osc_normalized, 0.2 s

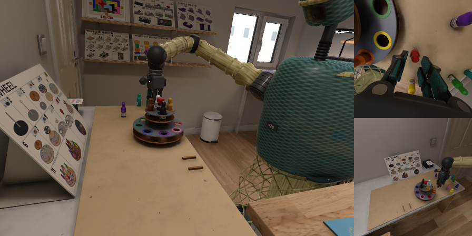R 641 -303 969, -1 0 -100, 17 -99 0, 35. Camera 882 577 1282, -36 -86 -38, -93 35 9

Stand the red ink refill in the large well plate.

[-0.001, -0.001, -0.030, 0.000, 0.000, 0.000, 0.38]
